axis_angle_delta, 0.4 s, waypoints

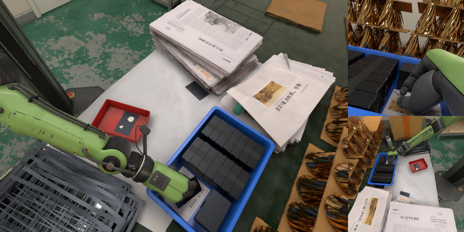R 523 -593 790, 58 1 -82, 54 -75 38, 0, tips 16 36 123, 18 54 125, 6 45 63, -10 43 55. Camera 424 -678 1312, 15 49 -86, 98 -16 7

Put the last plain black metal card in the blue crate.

position: 0.0 0.0 0.0; gripper: 1.4; thumb: -0.1 -1.0 0.0; index: -0.2 1.3 0.0; middle: 0.0 0.0 0.6; ring: 0.0 -0.2 0.9
